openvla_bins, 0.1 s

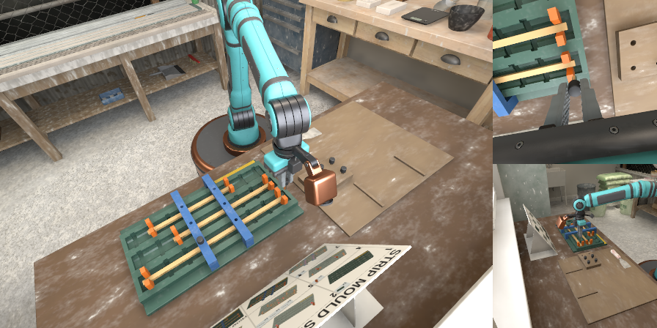R 112 46 719, 10 66 74, 84 -46 30, 16. Base. Camera 695, -9 -67 -74

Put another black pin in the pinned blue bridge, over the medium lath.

110 133 125 128 128 128 0 128 128 128
